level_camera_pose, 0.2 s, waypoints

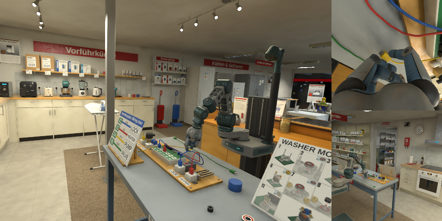R 182 430 1213, -19 97 18, -67 -26 69, 0, tips 0 21 129, 20 0 157, 0 -19 96, -13 0 154. Base. Camera 467, 1 15 99, 100 -5 0
R545608553481597518433474569000t500500500i500500500m500500500r500500500 B500500500

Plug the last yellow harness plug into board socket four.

R550609547486598516439478576000t500508492i479500489m500495502r519500488
